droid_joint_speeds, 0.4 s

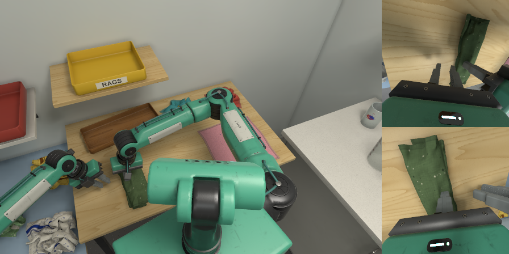R joints 89 18 -95 106 86 -76 -82, 498 51 37, 3 17 -99, 15 97 17, 0. L joints 81 50 -85 114 99 -71 52, 513 137 53, -7 -42 -91, -14 -90 42, 24. Torso joints 621. Base. Camera -78 112 921, 57 -36 -74, -53 -85 1

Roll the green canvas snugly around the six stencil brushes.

[-0.01, 0.00, -0.01, 0.00, -0.01, 0.01, 0.00, 1.00, 0.00, 0.00, 0.00, 0.00, 0.00, 0.00, 0.00, 0.78, 0.000, 0.000, 0.000, 0.000]
